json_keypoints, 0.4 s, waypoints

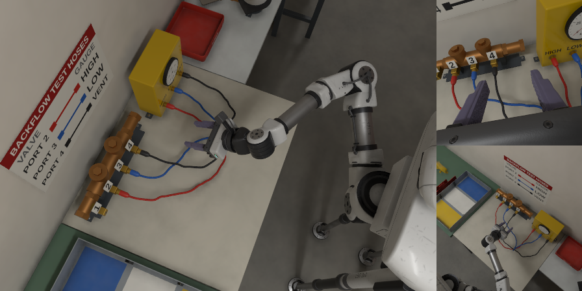R 772 50 240, 86 9 -50, 10 -100 0, 60. Camera 527 421 1279, 15 -33 -93, -89 -46 3
{"arm": {"points": [668.7, 39.9, 300.1, 768.1, 90.0, 240.1, 776.0, 10.5, 239.9]}}

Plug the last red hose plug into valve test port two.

{"done": true}
